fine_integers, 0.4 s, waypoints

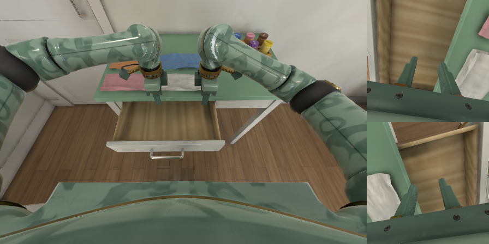R 482 -83 894, 0 -1 -100, -100 -1 0, 41. L 483 100 892, -1 0 -100, 100 2 -1, 40. Base. Head 0 62. Camera 159 1 1285, 47 0 -88, 0 -100 0
48198,-8336,89370,22251,-22098,133,4088,48344,9964,89216,-22015,-22396,110,3972,0,0,0,-5,10806

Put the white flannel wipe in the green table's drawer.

48220,-8389,89352,22254,-22100,121,4088,48356,9907,89212,-22010,-22391,105,3972,4049,4,6,4,10801
